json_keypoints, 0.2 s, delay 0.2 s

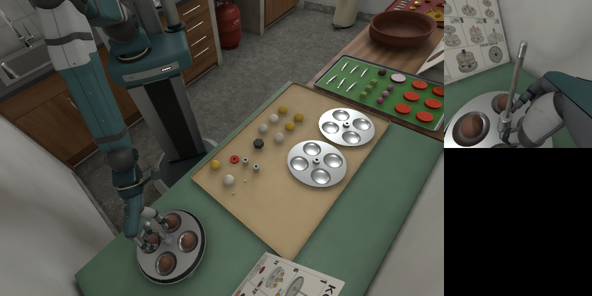R 694 -12 93, 27 38 -88, 81 -59 0, 24, tips 15 19 124, 15 74 125, 6 44 74. Camera 931 201 705, -61 3 -79, 23 96 -14
{"arm": {"points": [660.6, -57.5, 199.2, 675.6, 1.1, 93.2, 711.5, -25.0, 93.1], "thumb": [15.1, 19.3, 124.3], "index": [15.3, 73.8, 125.2], "middle": [6.2, 43.6, 73.8]}}

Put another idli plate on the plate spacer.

{"arm": {"points": [601.2, -43.4, 220.7, 615.2, 15.6, 114.8, 651.8, -10.0, 114.8], "thumb": [15.3, 18.6, 124.3], "index": [15.3, 73.6, 125.2], "middle": [6.0, 43.2, 74.2]}}
